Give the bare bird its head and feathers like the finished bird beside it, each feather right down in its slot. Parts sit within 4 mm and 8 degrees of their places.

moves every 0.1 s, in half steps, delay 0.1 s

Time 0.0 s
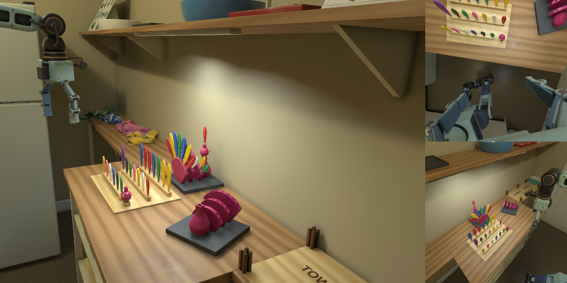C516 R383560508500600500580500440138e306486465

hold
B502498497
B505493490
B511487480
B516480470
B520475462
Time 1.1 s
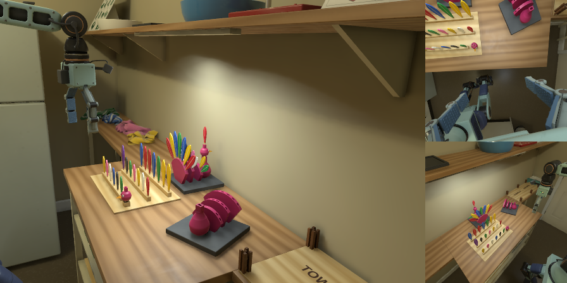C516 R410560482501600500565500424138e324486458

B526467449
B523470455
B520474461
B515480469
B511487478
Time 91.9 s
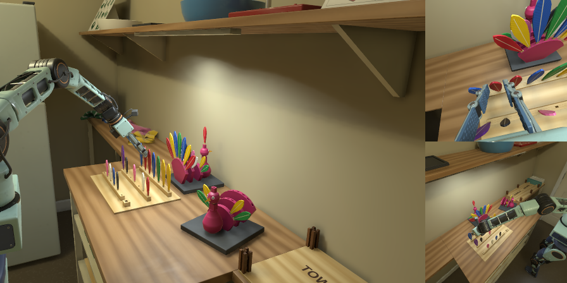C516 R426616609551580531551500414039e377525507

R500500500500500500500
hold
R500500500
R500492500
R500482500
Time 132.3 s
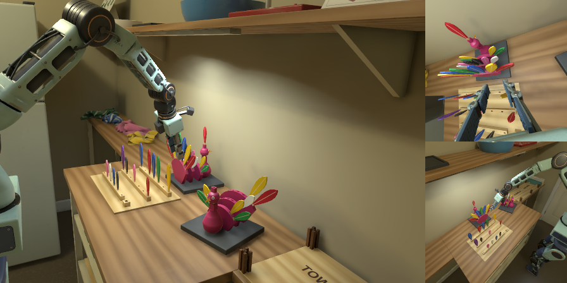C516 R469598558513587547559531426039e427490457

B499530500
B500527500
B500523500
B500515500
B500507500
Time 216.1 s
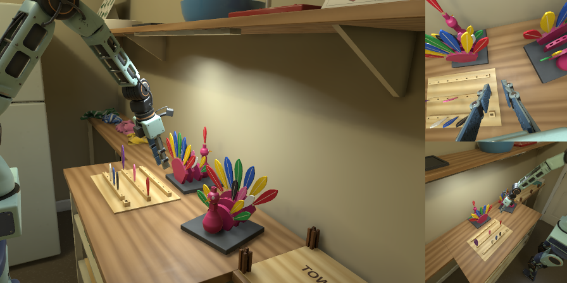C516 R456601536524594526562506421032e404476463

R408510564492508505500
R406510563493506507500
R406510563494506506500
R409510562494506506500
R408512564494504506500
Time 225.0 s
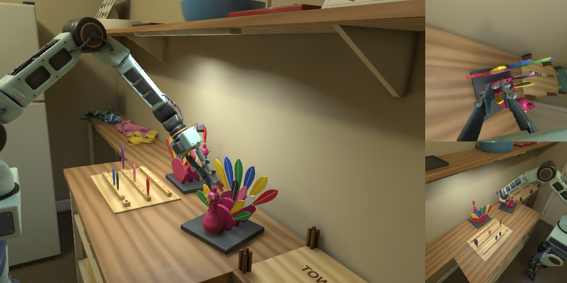C516 R502609514558577475557439446023e413497487

R500500500
hold
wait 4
R500502500500500500513
hold
hold
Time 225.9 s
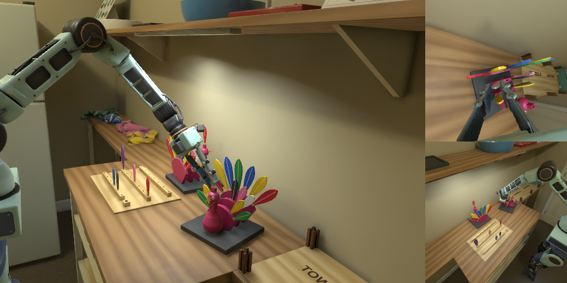C516 R502609514558577475558439446023e413497487

hold
hold
hold
R499496502
R497492505
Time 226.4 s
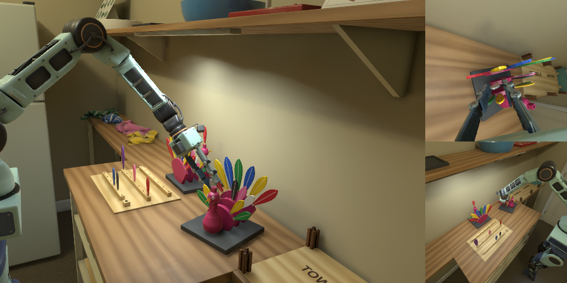C516 R502610514558577475558439446036e413497487

R493484507
R488478511
R474474521502500501497
R453472539
R433480552505502503500
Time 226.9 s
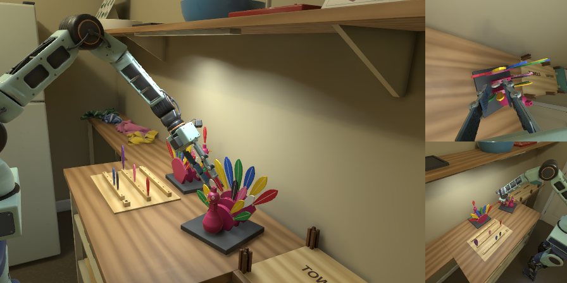C516 R499605517558578475558440445034e411494486

R420494560511506505500
R417504561514508507500
R416506562517506511500
R416506562520506513500
R417504561523510513500
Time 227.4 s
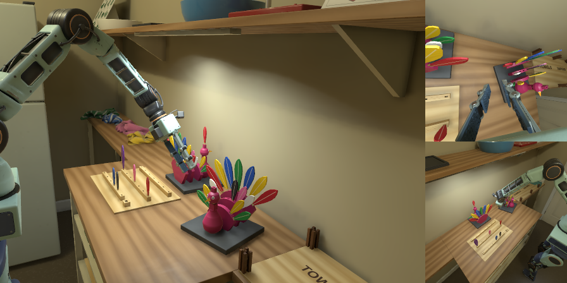C516 R476603535552584483559451436033e402490489

R416506562525510514500
R416506562525508514500
R416506562525508514500
R413506563525510514500
R413508563525510514500
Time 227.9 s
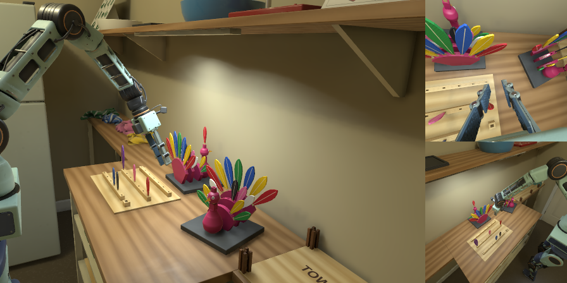C516 R456605551542591497557471423033e397488489

R417508561523508513500
R417506561521506511500e490500505
R417508561518506512500e488504511
R430512552515506510500e483506515
R443516544510504507500
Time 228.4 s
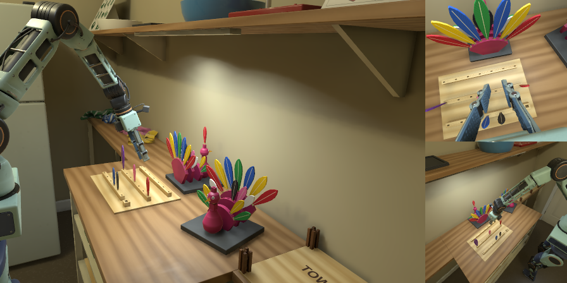C516 R433607568532594513553494415033e393488491

R460516529507502504500
R476514518
R489510510
R494508506
R496506502
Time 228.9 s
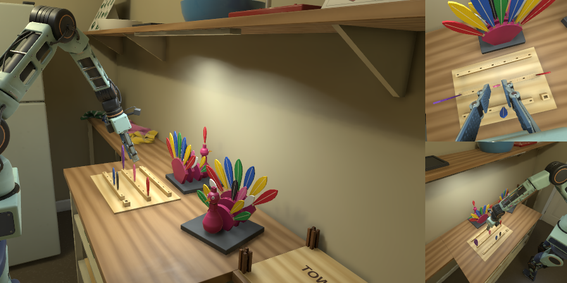C516 R423610576529594518551501414033e389490495

hold
hold
hold
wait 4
R500516500
R500532500498500499500
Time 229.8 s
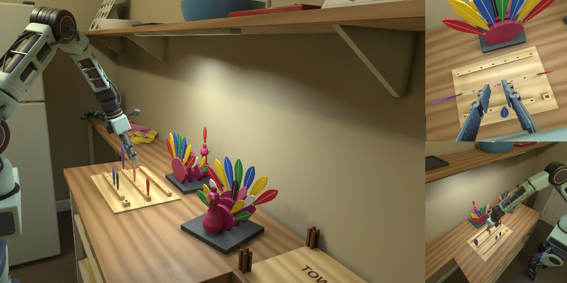C516 R423611576529594518551501414033e389490496

R500542500
R500540500
R500530500
R500518500
R500508500
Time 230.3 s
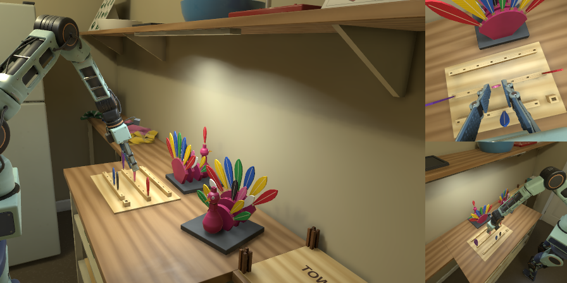C516 R423621576530594517551500414033e389496500

hold
hold
R500500500500500500467
hold
hold
hold
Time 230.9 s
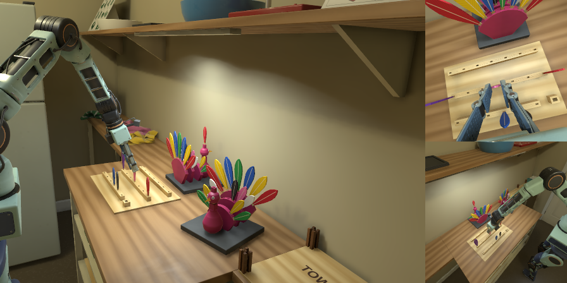C516 R423622576530594517551500414024e389496501

hold
hold
R500498500
R500490500
R500482500
R500470500
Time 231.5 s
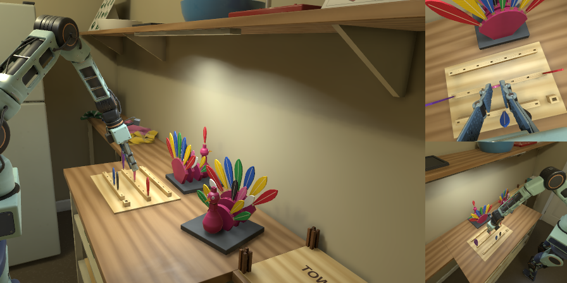C516 R423620576530594518551500414023e389495500

R505460496
R528454475
R552450453498498499500
R569454438495494497500
R575458432493494496500
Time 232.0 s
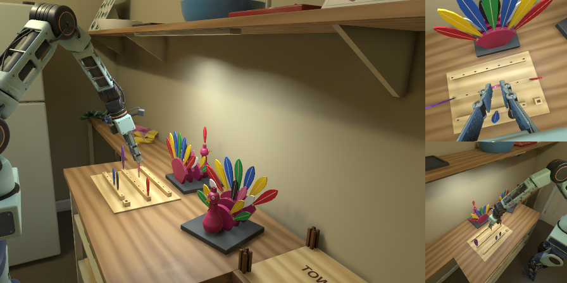C516 R430608569530594518552499415023e391488492

R578460429493494493500
R580460428489492491500
R580462428489490491500
R579464430489490491500
R580466425489490491500e517482456
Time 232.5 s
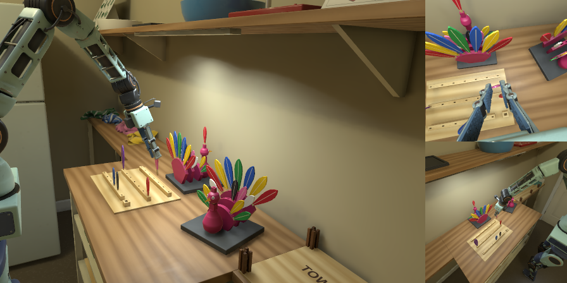C516 R451598549535593513558489420023e396480479

R579466427488490490500e516484458
R580466428488490490500
R580468428489492491500
R583468428492492490500
R583470428492492490500
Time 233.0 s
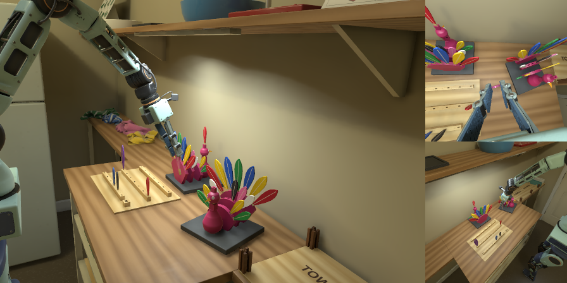C516 R473589529542590507564476427023e399476467

R584474430491492492500
R585480436493494493500
R589498448494494494500
R586518463496496495500
R567540482496496495500
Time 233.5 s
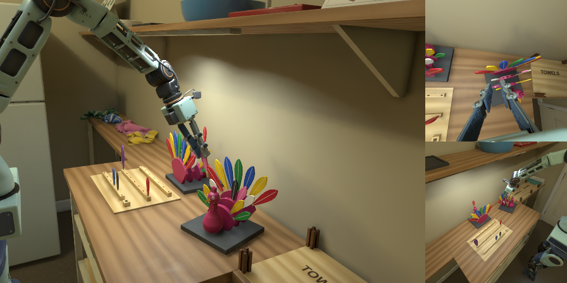C516 R496585512547588504567467433023e405476460

R544554495496496495500
R523546501
R512530500
R506518499
R502512497
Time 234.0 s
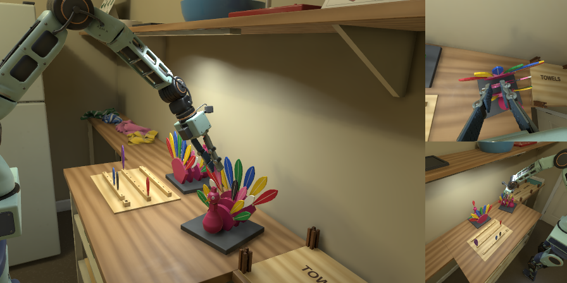C516 R505596510549587503567464435023e414483464

hold
hold
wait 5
R500502500
R501504498499500497500
R502508497
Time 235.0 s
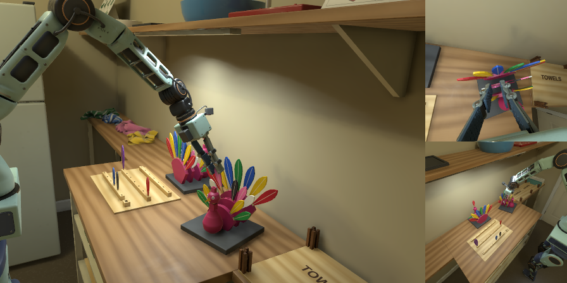C516 R505596510549587503567464435023e415483464

R501510498
R503510495
R503510495
R502510497
R504512498
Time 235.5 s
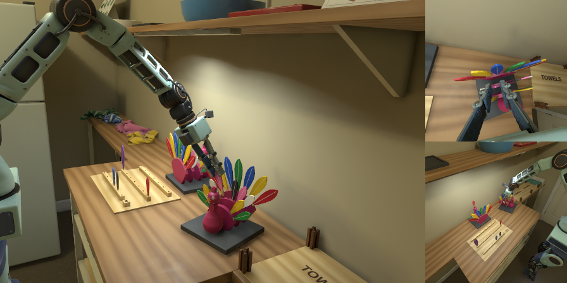C516 R506599509550586503567463435023e415484466

R503512499
R504512498
R502510497
R502510497
R504510498
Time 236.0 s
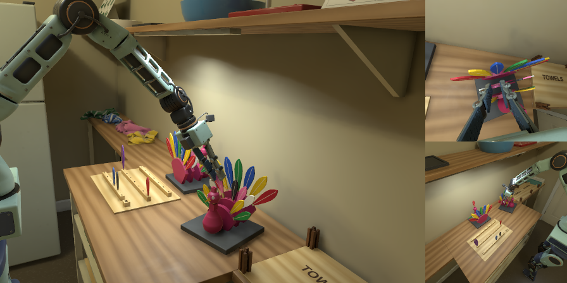C516 R507602508550586503567463435023e416485467

R504510498
R504510498
R502510497
R501508498
hold
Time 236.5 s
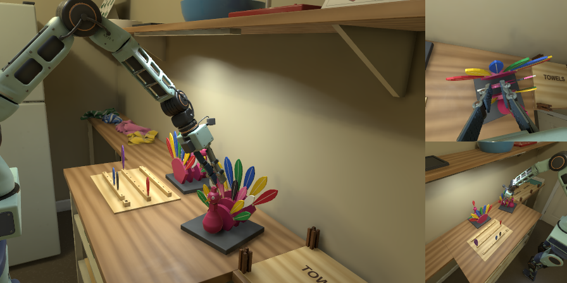C516 R508605507550586503567463435023e417487468

R500504500
hold
hold
R500500500500500500500
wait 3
R500500500500500500510
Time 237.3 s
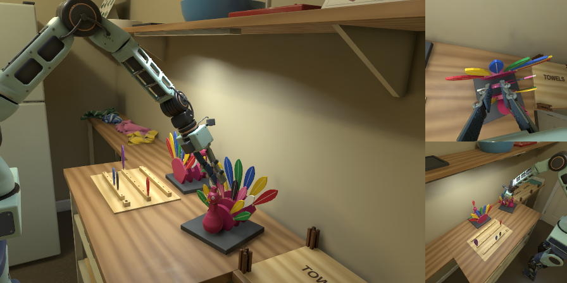C516 R508605507551586503567463436023e417487468

R500500500500500500505
hold
hold
hold
R499494502
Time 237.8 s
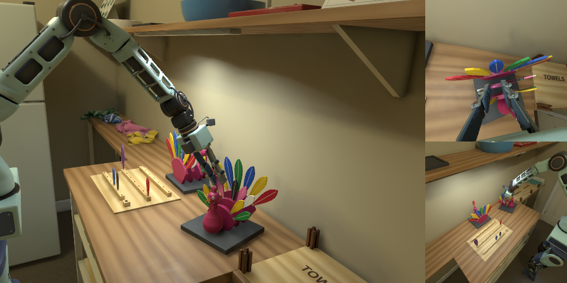C516 R508605507551586503567463435028e417487468

R497488505
R493478507
R479474510499500502504
R446476517
R418484527501502503500
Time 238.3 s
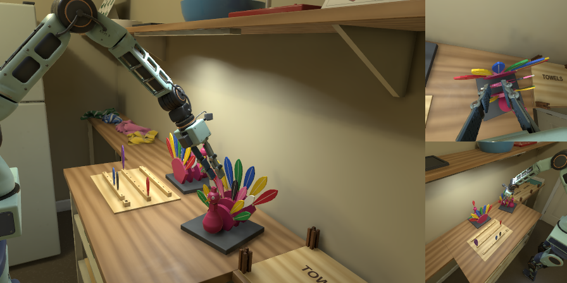C516 R502600510550587503567464436032e412483467

R404494537503506507500
R399504544505508510500
R400512547507510512500
R399512549506510513500
R398512550505510515500
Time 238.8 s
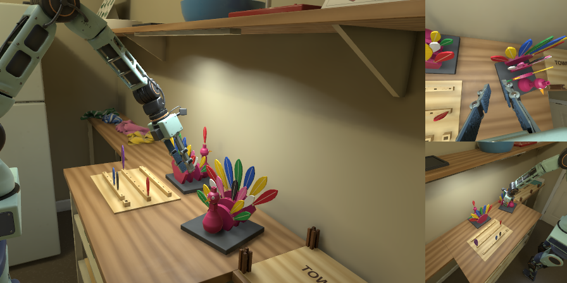C516 R478600521544590504565471430032e403479470

R402512548506512516500
R402512548507512514500
R399512549507512514500
R399512549508512517500
R402512548508510517500
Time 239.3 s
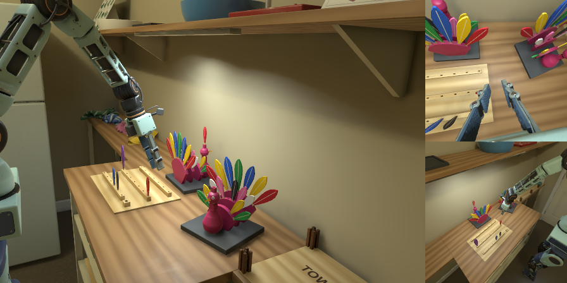C516 R451603535533594506560484421032e396477474

R402512548507510514500
R402514548506510513500
R399516549506510513500
R409516544507508512500
R423516538505506508500e491510521
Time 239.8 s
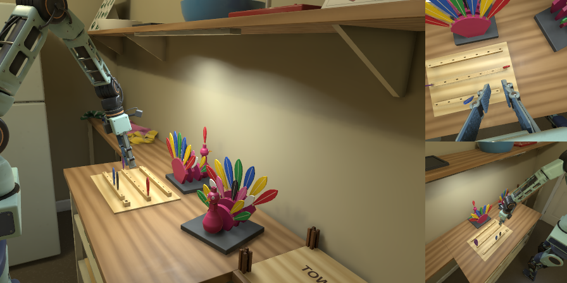C516 R424607548521597509553497415032e390478479

R442518527503504507500e495510518
R465516518
R481512511
R488508507
R493506503
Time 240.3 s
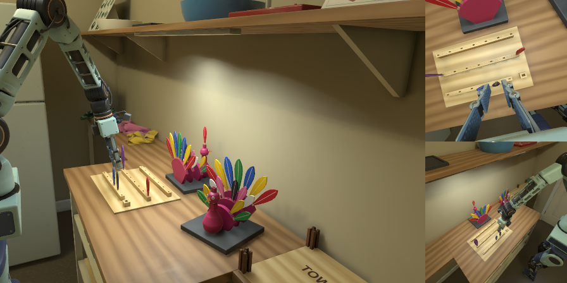C516 R412611554518598511551500414032e388481484

hold
hold
hold
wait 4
R500514500
R500528500
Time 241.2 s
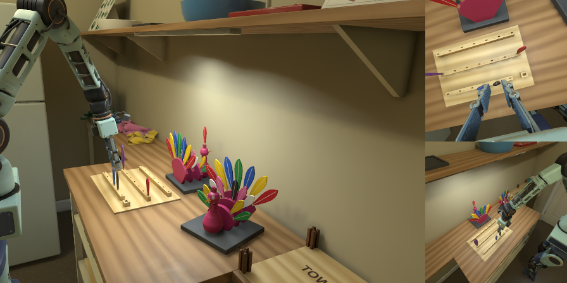C516 R412612554518598511551500414032e388481485

R500538500
R500536500
R500526500
R500516500
hold
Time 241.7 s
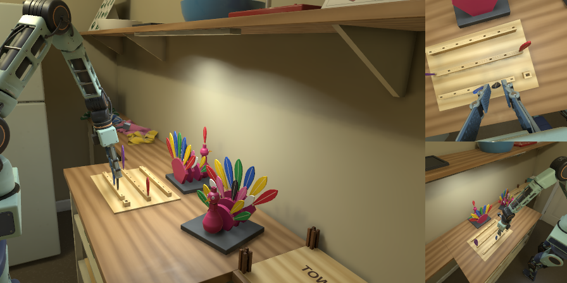C516 R412620554518598511551500414032e388485490

hold
hold
R500500500500500500468
hold
hold
hold
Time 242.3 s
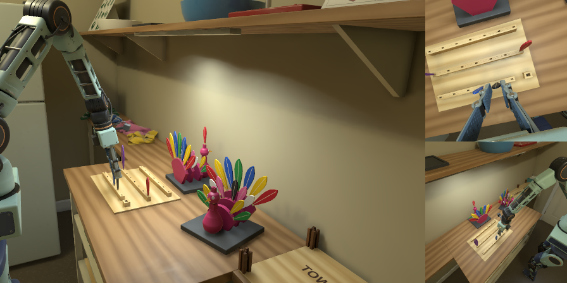C516 R412621554518598511551500414023e388485490

hold
hold
R500496500
R500486500
R500476500
R500464500
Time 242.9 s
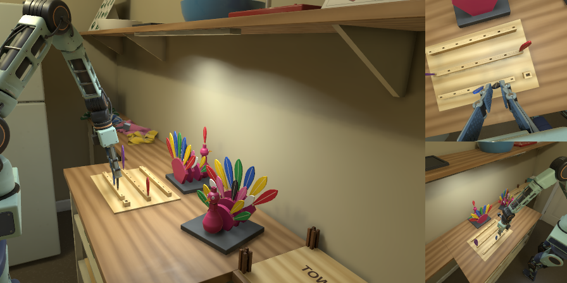C516 R412619554518598511551500414022e388485490

R512458489
R539452470
R562458452498498499500
R579466442498496499500
R584472440497494498500
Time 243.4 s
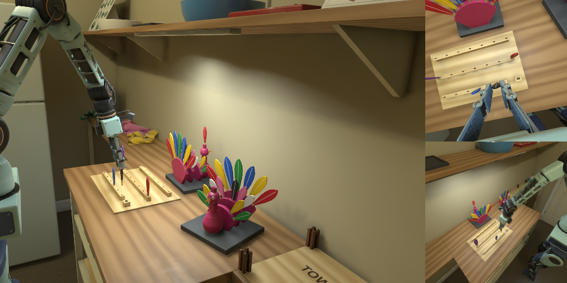C516 R419608549518598511552500414022e390478480

R588472443497492498500
R588470450497492498500
R591468452495492497500
R589466455495492497500
R591464456495492497500
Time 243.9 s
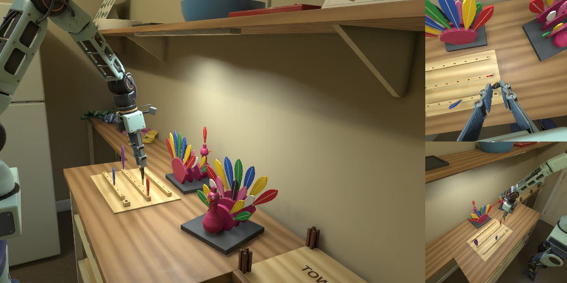C516 R445599532519598509558496419022e398474466

R589462458498492496500
R591462459498492496500
R593462460495492497500
R591464459495492497500
R591466459497492498500
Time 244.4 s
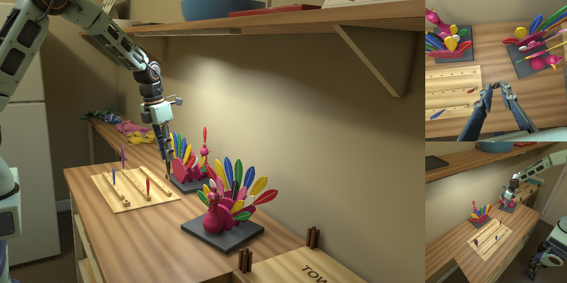C516 R467590521521598508564493423022e403475460

R594466459498492496500e537512476
R597472458498494496500
R598482456498494496500
R595500457498494496500
R593522460498494496500
